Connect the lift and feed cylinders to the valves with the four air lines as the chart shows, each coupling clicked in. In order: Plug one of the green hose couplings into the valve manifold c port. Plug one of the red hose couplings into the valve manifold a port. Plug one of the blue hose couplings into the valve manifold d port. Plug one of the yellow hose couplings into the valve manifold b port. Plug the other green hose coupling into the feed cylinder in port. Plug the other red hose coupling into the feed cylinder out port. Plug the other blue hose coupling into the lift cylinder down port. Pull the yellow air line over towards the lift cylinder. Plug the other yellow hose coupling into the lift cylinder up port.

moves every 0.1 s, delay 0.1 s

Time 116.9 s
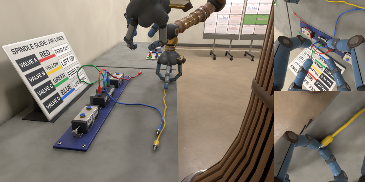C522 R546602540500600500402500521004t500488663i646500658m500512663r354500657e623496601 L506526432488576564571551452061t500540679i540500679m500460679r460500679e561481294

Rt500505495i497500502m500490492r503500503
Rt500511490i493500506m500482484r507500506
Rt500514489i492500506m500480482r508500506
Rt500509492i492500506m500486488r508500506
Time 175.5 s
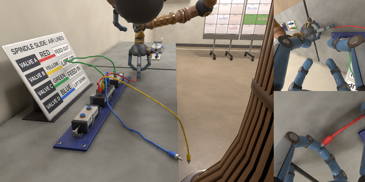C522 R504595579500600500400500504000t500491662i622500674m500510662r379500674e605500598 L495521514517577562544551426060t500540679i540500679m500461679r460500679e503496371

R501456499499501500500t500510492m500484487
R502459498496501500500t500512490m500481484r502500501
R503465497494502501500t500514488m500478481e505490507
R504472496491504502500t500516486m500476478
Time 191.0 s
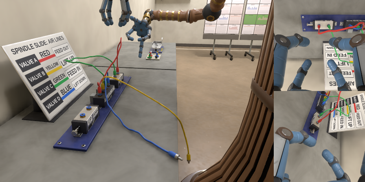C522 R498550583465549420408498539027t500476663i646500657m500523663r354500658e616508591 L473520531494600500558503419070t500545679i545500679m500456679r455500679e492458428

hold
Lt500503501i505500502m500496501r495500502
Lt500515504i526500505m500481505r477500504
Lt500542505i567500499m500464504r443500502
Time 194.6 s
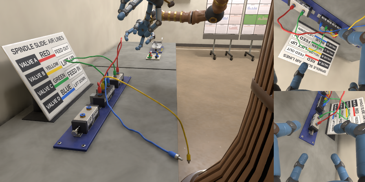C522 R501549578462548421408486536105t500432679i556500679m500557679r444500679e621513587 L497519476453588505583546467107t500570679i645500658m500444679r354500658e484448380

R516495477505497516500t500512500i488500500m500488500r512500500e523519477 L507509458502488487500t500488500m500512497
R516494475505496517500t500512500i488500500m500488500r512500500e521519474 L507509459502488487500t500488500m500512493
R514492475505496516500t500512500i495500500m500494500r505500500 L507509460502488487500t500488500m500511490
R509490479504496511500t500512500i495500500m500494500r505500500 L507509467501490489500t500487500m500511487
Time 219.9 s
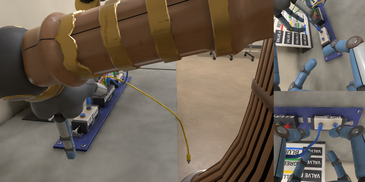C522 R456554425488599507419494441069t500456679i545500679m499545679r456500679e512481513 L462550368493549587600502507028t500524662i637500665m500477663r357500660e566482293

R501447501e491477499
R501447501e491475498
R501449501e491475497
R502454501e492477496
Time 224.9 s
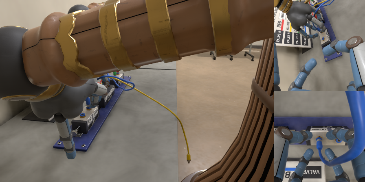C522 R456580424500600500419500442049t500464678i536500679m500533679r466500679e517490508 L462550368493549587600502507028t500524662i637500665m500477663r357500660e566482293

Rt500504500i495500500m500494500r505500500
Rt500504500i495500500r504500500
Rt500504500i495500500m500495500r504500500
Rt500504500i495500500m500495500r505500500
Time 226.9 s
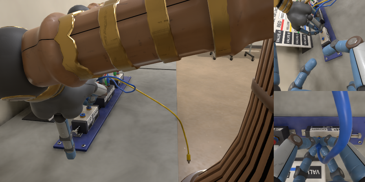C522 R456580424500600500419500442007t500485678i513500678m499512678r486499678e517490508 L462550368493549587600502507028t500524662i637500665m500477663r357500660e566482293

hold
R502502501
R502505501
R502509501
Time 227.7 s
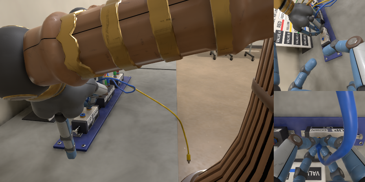C522 R456582424499600500419500442007t500486677i512501678m499512678r486499678e517491507 L462550368493549587600502507028t500524662i637500665m500477663r357500660e566482293

hold
R503508502
R503509501
hold
hold
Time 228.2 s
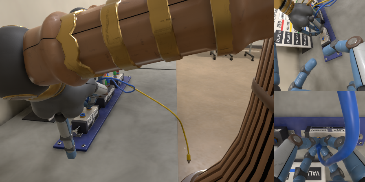C522 R456582424499600500419499442007t500486677i512501678m499512678r486499678e518491507 L462550368492549587600502507028t500524662i637500665m500477663r357500660e566482293

R502503501
R503499502
R503498501
hold
hold
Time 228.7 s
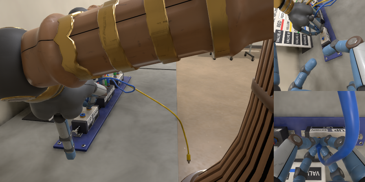C522 R456581424500600500419500442007t500486677i512501678m499512678r486499678e518491508 L462550368493549587600502507028t500524662i637500665m500477663r357500660e566482293

hold
R502498501t500511491i478500484m501477483r522500484
Rt500489499i508500501m500508501r492500501
hold
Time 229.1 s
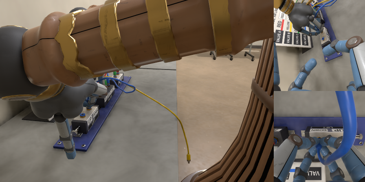C522 R456581424500600500419500442008t500485677i513501678m499512678r485499678e518491508 L462550368492549587600502507028t500524662i637500665m500477663r357500660e566482293

Rt500488498i508501500m500508500r492501500
Rt500488498i508500500m500508500r492501500
Rt500482502i508500500m501508500r492500500
Rt500484504i508499500m501508500r492500500
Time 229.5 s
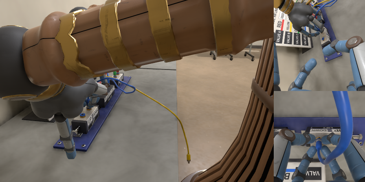C522 R456581425500600500419500442033t500469674i522501678m499521677r476500678e518491508 L462550368492549587600502507028t500524662i637500665m500477663r357500660e566482293

Ri508499499m501508499r492500499
Ri508499499m500508499r491500499
Ri510500501m500510501r489500501
Ri512500502m500512502r487500502
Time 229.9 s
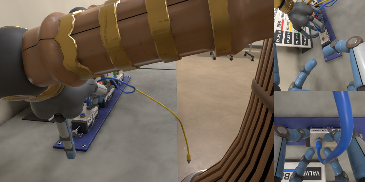C522 R456581424500600500419500442054t500456678i530500677m500530677r468500677e518491507 L462550368493549587600502507028t500524662i637500665m500477663r357500660e566482293

Ri512500502m500512502
Rm500509501
R502495501r498500500
R502490501e496493499
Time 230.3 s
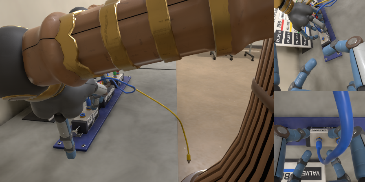C522 R456581424500600500419500442068t500456679i544500679m500544679r456500679e517491508 L462550368493549587600502507028t500524662i637500665m500477663r357500660e566482293

R502480499
R503470496
R505462493
R507457492e491483498
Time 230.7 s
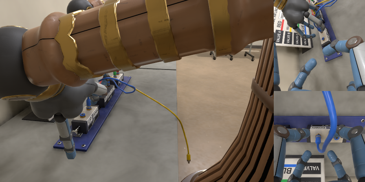C522 R457573423499600500419499442070t500456679i545500679m500545679r455500679e516488509 L462550368493549587600502507028t500524662i637500665m500477663r357500660e566482293

R506452494e490480500
R505449497500500499500e490479501
R503447500e490478500
R501446502e490476499
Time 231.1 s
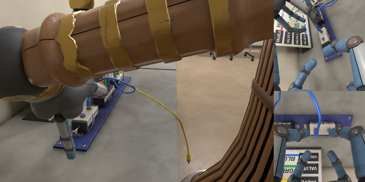C522 R459553421499600500419499442070t500456679i545500679m500545679r455500679e512480512 L462550368493549587600502507028t500524662i637500665m500477663r357500660e566482293

R500447502e490475498
R500450502e491476497
R500461502e493481496
R500475502e495486496
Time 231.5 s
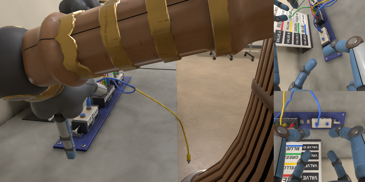C522 R458530421500600500419499442070t500456679i545500679m500545679r455500679e508470513 L462550368493549587600502507028t500524662i637500665m500477663r357500660e566482293

R500488502e497493495
R501496501
hold
hold
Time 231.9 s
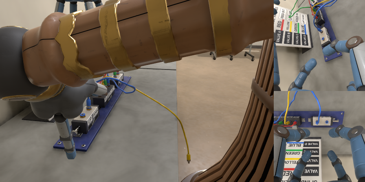C522 R458524421500600500419500442070t500456679i545500679m500545679r455500679e507467513 L462550368493549587600502507028t500524662i637500665m500477663r357500660e566482293

L504499501498500500500t500502500m500497500
L508500501495500500500
L514501500491500499500i506500495
L519502499488500499500
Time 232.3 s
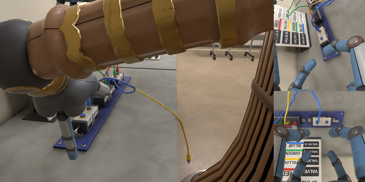C522 R458524421500600500419500442070t500456679i545500679m500545679r455500679e507467513 L464550368493553584600502507032t500526662i637500665m500474663r357500660e567481292

L522502498485499499500
L525503499483499498500i505500496e501462486
L527503499483500498500i505500496e496457487
L527504499483500498500i505500496
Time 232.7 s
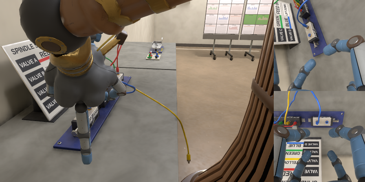C522 R458524421500600500419500442070t500456679i545500679m500545679r455500679e507467513 L475553367494574567600501508033t500526662i642500661m500474663r357500660e571462284

L526504499482500498500i504500496
L526503499482500498500
L527504500483500498500
L527504500483500498500e476458503
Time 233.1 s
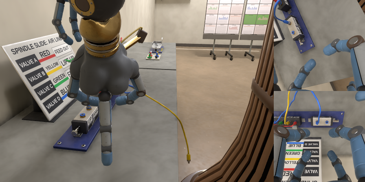C522 R458524421500600500419500442070t500456679i545500679m500545679r455500679e507467513 L485556365495587549600501508033t500526662i645500658m500474663r357500660e568448282

L527504499482500498500
L526504500482499498500
L526505501482499498500
L527505501483500498500
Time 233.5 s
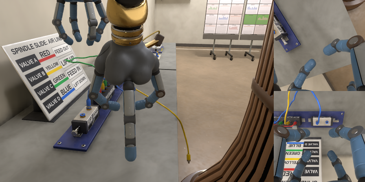C522 R458524421500600500419500442070t500456679i545500679m500545679r455500679e507467513 L498559364497598521600501509033t500526662i646500657m500474663r357500660e555430284

L527505504485499498500e475500511
L528506510487498498500e474508512
Re500500497 L530508521490497498500e476519511
L531510530494495499500e480528509
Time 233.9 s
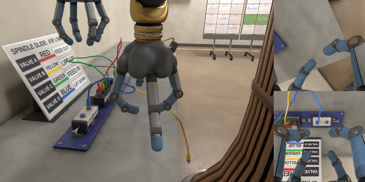C522 R458524421500600500419500442070t500456679i545500679m500545679r455500679e507467513 L508561366499600503599500511033t500526662i646500657m500474663r357500660e548430287

L532511536497494499500
L532512540499494500500
L532512542500494500500
L532511542500495500500e485546518
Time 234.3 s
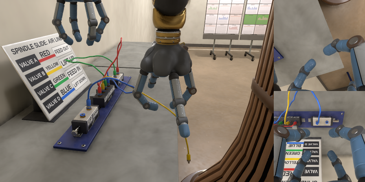C522 R458524421500600500419500442070t500456679i545500679m500545679r455500679e507467513 L521567382500600500598500520033t500526662i646500657m500474663r357500660e542446291

L527510543500495500500e481544523
L521510544500494500500e481545527
L515508546500494500500e481545530
L509507547500494500500e480543535
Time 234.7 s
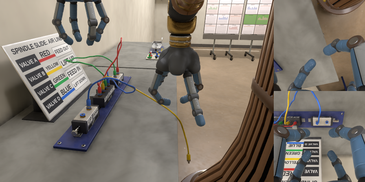C522 R458524421500600500419500442070t500456679i545500679m500545679r455500679e507467513 L532572403500600500595500530033t500526662i646500657m500474663r357500660e533472304

L506506547500494500500e480540538
L503506547500494500500e482538539
L502507546500494500500e486536539
L501508543500493500500e489532538
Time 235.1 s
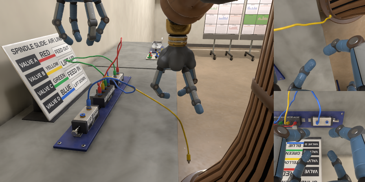C522 R458524421500600500419500442070t500456679i545500679m500545679r455500679e507467513 L533575423501600499592500539033t500526662i646500657m500474663r357500660e525489322

L497511536500491501500
L494514529501490501500
L491516520501490501500
L489515512501491501500
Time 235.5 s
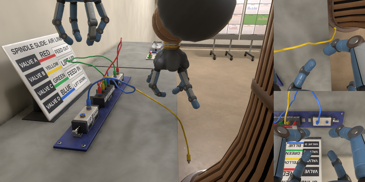C522 R458524421500600500419500442070t500456679i545500679m500545679r455500679e507467513 L530581436501600499585500552033t500526662i646500657m500474663r357500660e524501334

L492511507501493501500
L495507504500496501500
hold
hold
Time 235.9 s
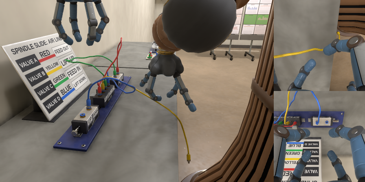C522 R458524421500600500419500442070t500456679i545500679m500545679r455500679e507467513 L527585438500600499582500558033t500526662i646500657m500474663r357500660e526503336

hold
hold
L501505501
L501511501500499500500
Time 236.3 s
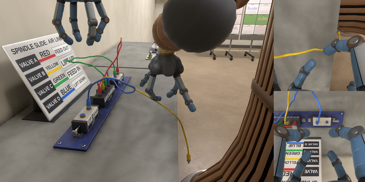C522 R458524421500600500419500442070t500456679i545500679m500545679r455500679e507467513 L527585438500600499582501558033t500526662i646500657m500474663r357500660e526503336

L501517501501499500500e502502500
L501521500
L501523500
L501523501
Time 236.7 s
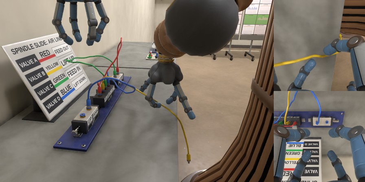C522 R458524421500600500419500442070t500456679i545500679m500545679r455500679e507467513 L527593438500600500581500559033t500526662i646500657m500474663r357500660e527505336

L501518501
L501512500
L501506500
hold
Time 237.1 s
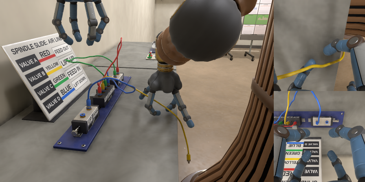C522 R458524421500600500419500442070t500456679i545500679m500545679r455500679e507467513 L527601438500600500581500558033t500526662i646500657m500474663r357500660e529508337

hold
Lt500498501m500503500r497500497
Lt500496501m500505500
Lt500495500m500505500
Lt500495500m500505500
Lt500495500m500505500
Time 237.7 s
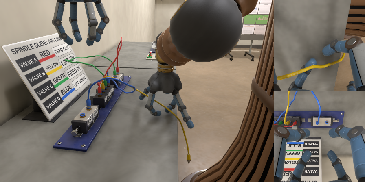C522 R458524421500600500419500442070t500456679i545500679m500545679r455500679e507467513 L527601438500600500581500558024t500521663i646500657m500478663r358500661e529508337

Lt500495500m500505500
Lt500495500m500506500
Lt500495500m500506500
Lt500495500m500506500
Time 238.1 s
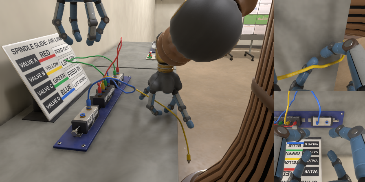C522 R458524421500600500419500442070t500456679i545500679m500545679r455500679e507467513 L527601438500600500581500558012t500515663i646500657m500484663r358500661e529508337

Lt500495500m500506500
Lt500495499m500506499
Lt500495500m500506499
Lt500498498i499500501m500504497r497500497
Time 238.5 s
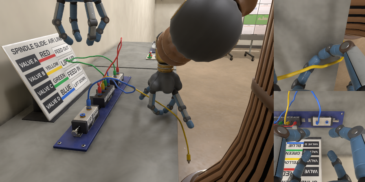C522 R458524421500600500419500442070t500456679i545500679m500545679r455500679e507467513 L527601438500600500581500558000t500510663i646500657m500490664r358500661e529507337

Lt500491493i495500505m500514489r499500499
Lt500494495i492500506m500510492r508500506
Lt500498499i492500506m500503498r511500508
Lt500499500i492500506r505500504
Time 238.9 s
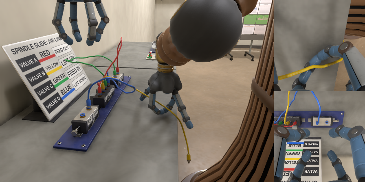C522 R458524421500600500419500442070t500456679i545500679m500545679r455500679e507467513 L527601438500600500581500558000t500507662i640500663m500493662r364500666e529508337

Lt500499499i492500506m500502498r497500498
Lt500499499r492500494
Li495500503
Lt500499499i498500501r496500497
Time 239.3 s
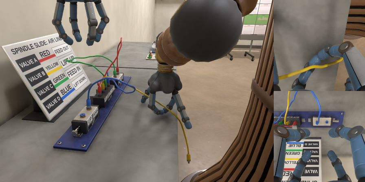C522 R458524421500600500419500442070t500456679i545500679m500545679r455500679e507467513 L527601438500600500581500558000t500508663i630500670m500492663r367500668e529508337

Li500500499
L502497499i501500499m500502498
L504494497t500499499
L506489494500501500500i501500500r499500499
L507485491i501500500
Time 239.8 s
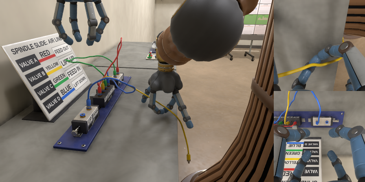C522 R458524421500600500419500442070t500456679i545500679m500545679r455500679e507467513 L528599437500600500581500558000t500508662i631500669m500492662r363500665e529506335

L509481489500502500500m500503498e497487487
L510479487t500492493i501500499m500514489r497500498e497485486
L511478486499502500500t500484486i498500501m500524478r498500498
L510478485499502500500t500481482i494500504m500529471r501500500
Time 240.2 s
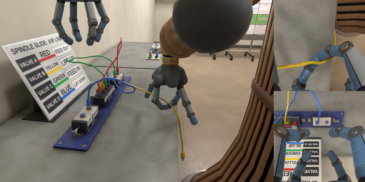C522 R458524421500600500419500442070t500456679i545500679m500545679r455500679e507467513 L531591431500600501583500556000t500507661i632500668m500493661r364500666e529501329

L508479484500503499500t500481483i492500505m500528472r504500503
L505479482500504499500i492500505r508500505
L502478479499506500500t500482484i493500504r508500505
L500478476499507500500i494500503
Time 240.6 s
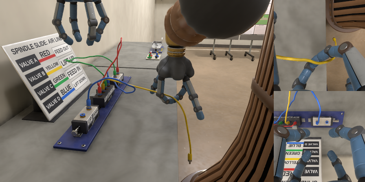C522 R458524421500600500419500442070t500456679i545500679m500545679r455500679e507467513 L534581424500600501586500552000t500506661i624500673m500494661r370500670e530492320

L498479475500507500500r507500504e498468477
L497479475500507500500i496500501r507500504e498465477
L497478474499507500500i496500501
L496478475499507500500i497500501r504500502
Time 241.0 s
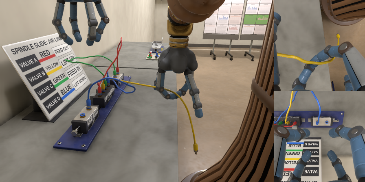C522 R458524421500600500419500442070t500456679i545500679m500545679r455500679e507467513 L532572412500600501591500542000t500506661i617500676m500494661r378500675e530478310

L495481474500507499500
L492483474500508499500r502500501
L487487474499508500500r502500501
L483491475499507500500e504464485
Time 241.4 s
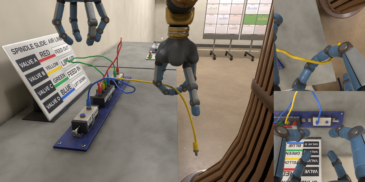C522 R458524421500600500419500442070t500456679i545500679m500545679r455500679e507467513 L529564401500600500595500531000t500506661i615500677m500494661r381500676e533463300

L480493475500507500500e506464486
L479494475500508500500e507466487
L479495474500508500500e507469490
L479496475500508500500r501500500e507472491
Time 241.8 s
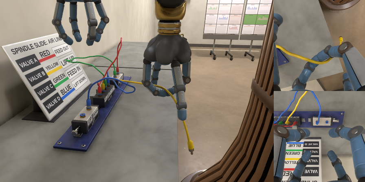C522 R458524421500600500419500442070t500456679i545500679m500545679r455500679e507467513 L520561389500600500598500519000t500506661i615500677m500494661r382500677e536448295

L480497475500506501500e508477493
L481499477500505501500r501500500e506479494
L482503479500504500500r501500500
L483507481
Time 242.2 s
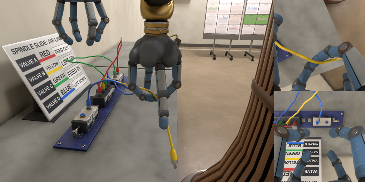C522 R458524421500600500419500442070t500456679i545500679m500545679r455500679e507467513 L511561380500600500599500510000t500506661i615500677m500494661r383500677e539440292

L485510484r501500500
L486511485
L488511487
L490509488
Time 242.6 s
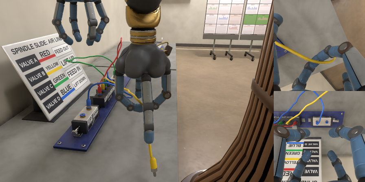C522 R458524421500600500419500442070t500456679i545500679m500545679r455500679e507467513 L504565372501600500600499509000t500506661i615500677m500494661r385500677e540439291

L493506492
L496503496
hold
L501499500
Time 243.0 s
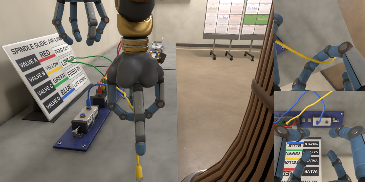C522 R458524421500600500419500442070t500456679i545500679m500545679r455500679e507467513 L500569368501600500600499509000t500506661i615500677m500494661r385500677e541440291

hold
hold
hold
hold
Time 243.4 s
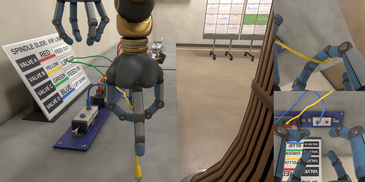C522 R458524421500600500419500442070t500456679i545500679m500545679r455500679e507467513 L500569368500600500600500509000t500506661i615500677m500494661r385500677e541440291

hold
L501499501500501500500
hold
hold
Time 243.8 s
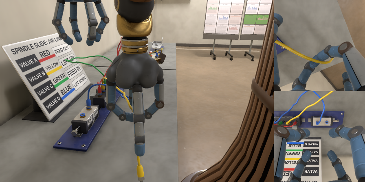C522 R458524421500600500419500442070t500456679i545500679m500545679r455500679e507467513 L500569368500600500600500508000t500506661i615500677m500494661r385500677e541440291

hold
R503498500498500500500t500502500i497500500m500498500r502500500 L501503499
R505498499496499501500i495500499m500496499r504500499 L500508497500499501500e498505502
R509499498493498502500t500513496i480500493m500480493r520500493 L498515494500498501500
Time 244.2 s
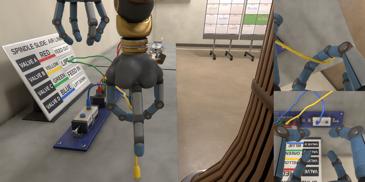C522 R458523421500600498419499442068t500457679i543500679m500544679r456500679e507468515 L500570367500600500600500508000t500506661i615500677m500494661r385500677e541441291

R512498497490497502500t500503500i498500500m500497500r503500500 L496520491500498500500
R514498496487496502500t500510496i486500494m500486495r514500495 L496524489500498500500
R516497495485496502500t500496502i508500503m500507503r493500503 L496525489500497501500
R517498495485495503500 L496524489499497501500
